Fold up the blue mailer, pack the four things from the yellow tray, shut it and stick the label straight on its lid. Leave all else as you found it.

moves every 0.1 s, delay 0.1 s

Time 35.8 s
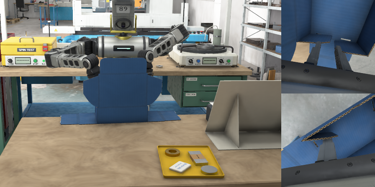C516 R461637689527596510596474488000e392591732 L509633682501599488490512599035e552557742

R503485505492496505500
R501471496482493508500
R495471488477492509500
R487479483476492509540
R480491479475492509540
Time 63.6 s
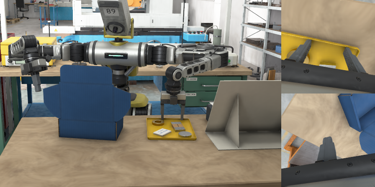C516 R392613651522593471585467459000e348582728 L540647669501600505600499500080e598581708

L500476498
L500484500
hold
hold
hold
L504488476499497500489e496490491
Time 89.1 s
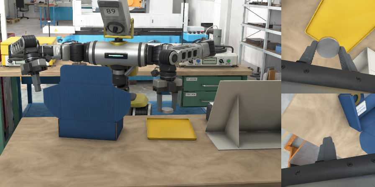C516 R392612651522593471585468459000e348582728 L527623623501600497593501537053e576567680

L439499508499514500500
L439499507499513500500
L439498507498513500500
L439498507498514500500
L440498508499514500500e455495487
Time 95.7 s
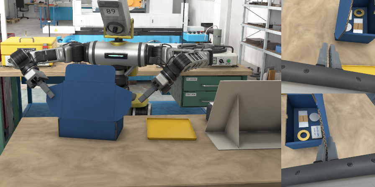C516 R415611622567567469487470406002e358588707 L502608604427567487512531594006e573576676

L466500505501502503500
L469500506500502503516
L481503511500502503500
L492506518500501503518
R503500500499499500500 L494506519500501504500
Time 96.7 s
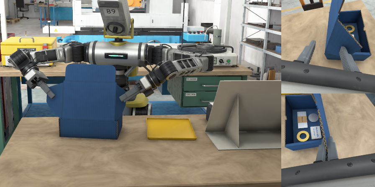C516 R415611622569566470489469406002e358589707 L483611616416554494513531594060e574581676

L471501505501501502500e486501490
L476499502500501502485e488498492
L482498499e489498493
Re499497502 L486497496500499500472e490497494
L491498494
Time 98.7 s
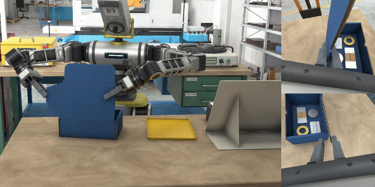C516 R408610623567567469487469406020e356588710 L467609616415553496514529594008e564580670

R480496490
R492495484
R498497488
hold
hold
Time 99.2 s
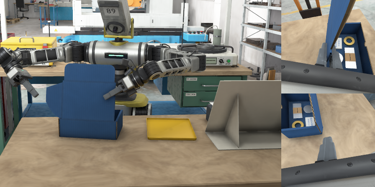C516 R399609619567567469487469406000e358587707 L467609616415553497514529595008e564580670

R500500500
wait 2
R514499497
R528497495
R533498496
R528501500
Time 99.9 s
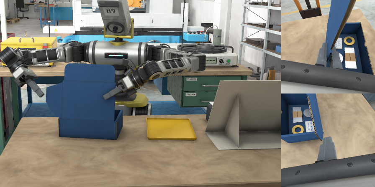C516 R406608617567567469487469406000e359587705 L467609616415553496514529594008e564580670

R518503509499499502500
R509504517497497504500
R505505522496496506500
R507505525495494508500e488495517 L500499498499499501500
R514505528493492511500
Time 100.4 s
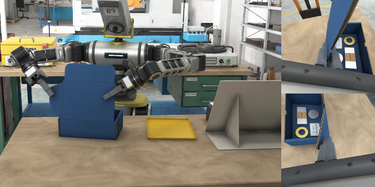C516 R414610624563570468493464407000e357587708 L467609617415553497516530594008e564580670

R521505528492490514500
R527501519491489515500
R529499511491489515500 L501499496497495501500
R519501508488493510500 L501501505491494502500
R508505511485497504500 L501503514486494502500
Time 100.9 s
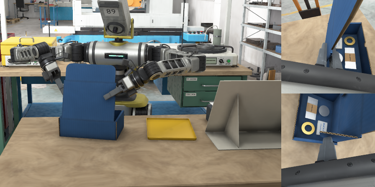C516 R425611634551579465517451414000e356583710 L467609616415553497516530594008e564581670

R501510514482499502500 L501505518482495503500
R501514513480500502500 L500508517480498503500
R502518511479500502500 L501510515479500503500
R502519510478500502500 L501511514478501503500
R501520508478500502500 L501512513478500503500
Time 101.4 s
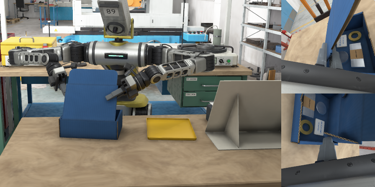C516 R427617640546566441523427436000e349588723 L468613624414544475509561579008e576581677

R501519507479499502500 L500512512480500503500e505489505
R501512504487499501500 L500508508488500502500
R501504502 L500502504496500501500
hold
hold
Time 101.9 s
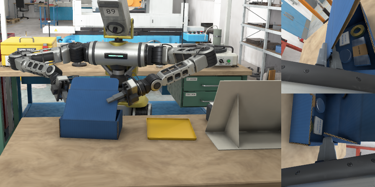C516 R427625643545548425525412459000e347594731 L469618629413533464507581559008e578576679

R483487502500495506500
R466473505501492512500
R469459506501490515500
R485450505502489516500
R505448506502488517500
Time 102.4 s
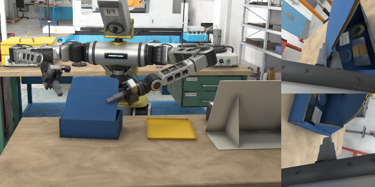C516 R416611645545557431545419462000e345586738 L469617629413533464507581559008e578576679

R522454508502487518500
R538468508502488518500
R550483508502489517500
R557495507502489516500
R558502505501490516500e540474445
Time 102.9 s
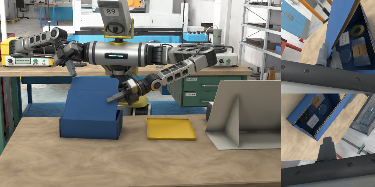C516 R431594649539572442573438472000e352576718 L469617629413533464507581559008e578576679

R558505503501490516500e547473449
R558506502501489515500e553476454
R545513507501492510500
R525520513
R510524514
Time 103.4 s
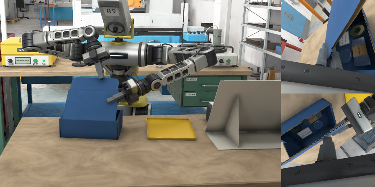C516 R462598652527582450591462486000e376564692 L469618629413533465507581559008e578576679

R505526511
R503527505501499500500
R501528500
R501526495
R500524491501500499500
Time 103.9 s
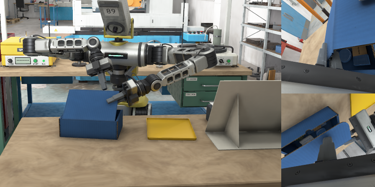C516 R464611655527582450592462487000e377569690 L469618630413533465508581558008e578577680

R500520487
R500517485
R500513486
R499510487
R498507490
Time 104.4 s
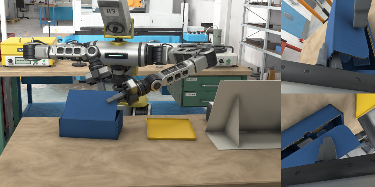C516 R464619648527582450591462486000e378575688 L469618629413534465507580559008e578577679

hold
R499500497
hold
hold
R499506500 L499504504493501502500
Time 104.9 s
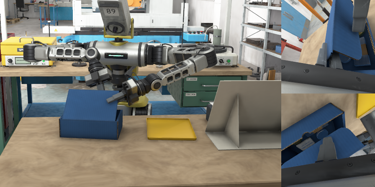C516 R464620647527583451591462486000e378576688 L469618629413534465507580559008e578577679

R500513502 L499508507486501502500
R500514502 L499510507485500502500
R499511502 L499510506486500502500e496504496
R499507503 L500509506487500502500e502517499
R499502505 L500508505489501502500e503521500
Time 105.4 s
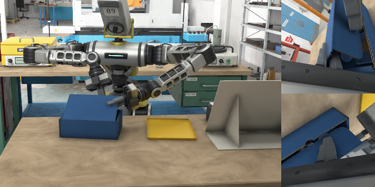C516 R464626648527583451591462486000e378579688 L469622631412523458505592539008e575573678

R495491512 L500505504493501501500e503516501
R491478518 Le502508501
R489467512
R487462499
R483471483
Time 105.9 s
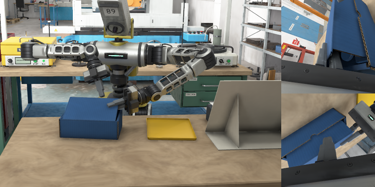C516 R460616654527582450591461486000e375575691 L469624632412519457505595532008e576578678

R478486472e487496511 L499500502500501501512
R480503473
R485514481
R492513490 L500501501
L502501502
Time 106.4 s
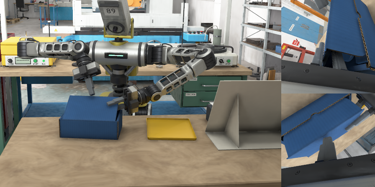C516 R451613643527583451591461486000e369574695 L469623632412519457505595532020e576578678

L516499505e517511515
L532496510e532517531
L541495512
R500500500 L540494511
R499510503 L534491504
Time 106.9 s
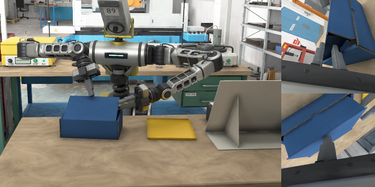C516 R451614643527582450591461486000e369575695 L482622636412518457504595532020e588583689

R500522508 L530486497
R501526509 L528483493e509484519
R500520506 L527483492500500500500e509491520
R500516504 L518489495e505494512
R500514503 L506496498
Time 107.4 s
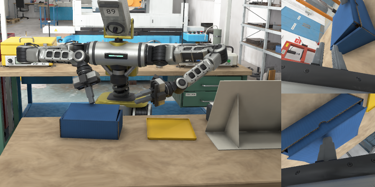C516 R451624645527582450591461486000e368579696 L498614634412518457504595531020e595576702

R500512502
R500510502
R500506501
R500505501
R500503500
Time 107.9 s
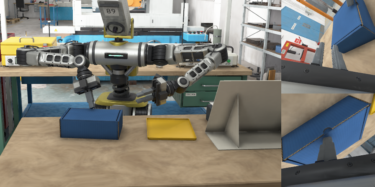C516 R451629646527582450591461486000e367582696 L499614634412518457504595532020e596575703

hold
hold
R500499500
R500490500
R499478501
R492470504
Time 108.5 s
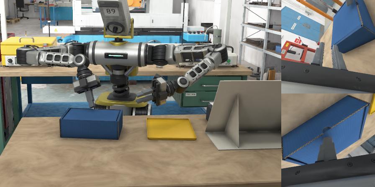C516 R451628646527582450591461486000e367582696 L499614634412518457504595532020e596575703

R485468508
R480469511
R479471513
R485481509
R494493503
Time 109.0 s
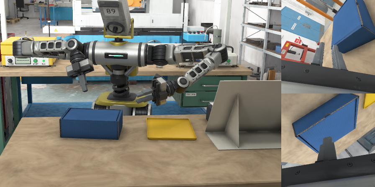C516 R442610652527582450591461486000e361575704 L499614634412518457504595532020e596575703

R499499500
hold
hold
hold
L504508490498493490540
L508517481496486479540
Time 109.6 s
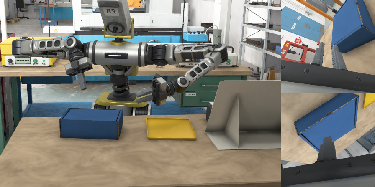C516 R441609652527582450591461486000e360574705 L499614633413520456506595531020e596575703

L512522485498487474540
L516525494501490473521e497489496
L518525504503495472500e496489497
Re500497501 L520528515506499471500e498491499
L521525523509504471500e499496501
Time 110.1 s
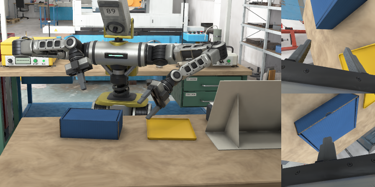C516 R441610652527582450591461486000e360574705 L506626629438553442541585533080e594572701

L522522529511508473500e501502503
L522519535512511475500e503506505
L522515538513513476500e505510505
L523511540514515478500e504511505
L524508541514517479500e504508505
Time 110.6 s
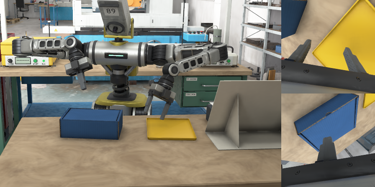C516 R441609652527582450591461486000e360573706 L519637648469589467584542534080e596574704

L525504542515518481500
L526500541515519483500
L526497541515520484500
L525495537515519485500
L516496523510512491500
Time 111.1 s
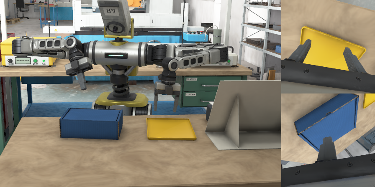C516 R441610652527582450591461486000e360573705 L533638671495600499600505507080e598576707

hold
hold
hold
hold
hold
L500514506501500500500
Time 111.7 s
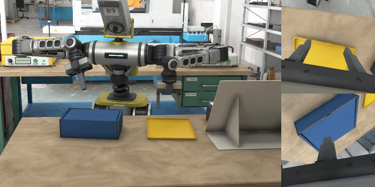C516 R441610652527582450591461486000e360573705 L536637675500600505600500500080e598576708

L500526512
L500526510501500500500
L500519503
L500513496
L500509491e498504494
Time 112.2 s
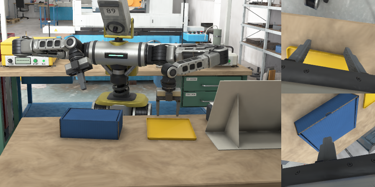C516 R441609652527582450591461486000e360573706 L536646678500600507600500500080e598579707

L501504487
L502501481499500500500
L504500471497499500500
L506500462496499500500
L507500458496500500500
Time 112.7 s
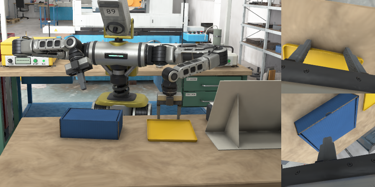C516 R441609652527582450591461486000e360573706 L536650671500600506600500500080e596579703

L506500458497500500500
L506500458497499500500
L506500458496499500500
L507500458496499500500e488494483
L507499458496499500500
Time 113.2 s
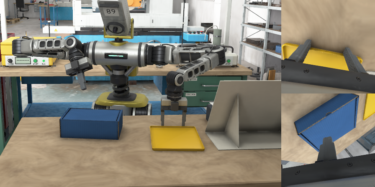C516 R441610652527582450591461486000e360573705 L539650648500600500600500501080e591577694

L506499457496500500500
L506500458496500499500
L506500458496499499500
L506500459496499500500
L507500458496499500500
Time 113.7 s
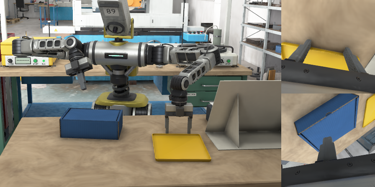C516 R441610652527582450591462486000e360573705 L543650622501600493600500502080e582576684

L507499458496500500500
L506499458496500500500
L506499459496499500500e474504480
L505500468497499499500
L504499479497500499500
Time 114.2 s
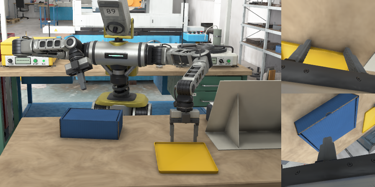C516 R441609652527582450591462486000e360573706 L546649600500599487600500503080e570579673

L502493496
L500484509
L500477516
L500475520500499501460
L498475532498495506460
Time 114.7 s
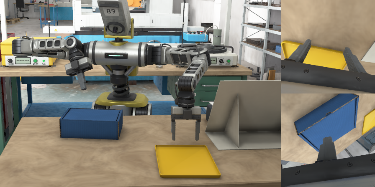C516 R441610652527582450591461486000e360573706 L547645597501599484600500503080e571576674

L496475544496491512460
L497475551495489515500
L498475551495488515500
L504475549494488516500
L512476546494488518500
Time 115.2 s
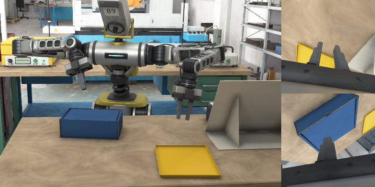C516 R441610652527582450591461486000e360573706 L546629621485596475596520518028e592575697

L520480540493486520500
L526483532493484521500
L532485526493484522500e506533564
L537486522492484522500e498536559
L541487519492484522500e492536553
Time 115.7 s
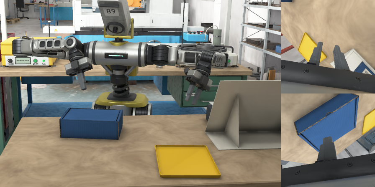C516 R441610652527582450591461486000e360573706 L558619641461580455574556536028e603590733

L544488518492484521500e487533546
L544488518492484521500
L541488517492485520500
L526493510495491512500
L509498503499497504500
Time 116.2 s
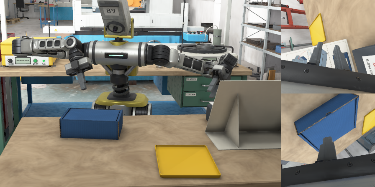C516 R441609652527582450591461486000e360573706 L581611651451553431533585541028e596607757

hold
hold
B499500501
B493500510
B484500527
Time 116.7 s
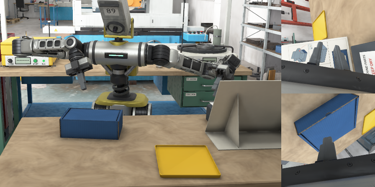C516 R442610652527582450591461486000e360573706 L583611652451550429528586542028e596608758

R501499501 L501500502 B474499544
R502499501 L502500503 B467498556
B464498560
B467498556
B473499545
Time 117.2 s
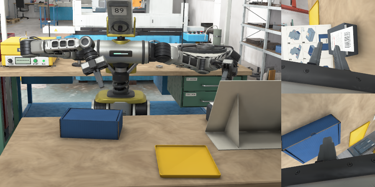C516 R460610662535582456592461502000e371573701 L600611686464550422521586546028e594608792

B483499529
L499500498 B494500512
R499501499 L499500497500500500500
hold
R499500500
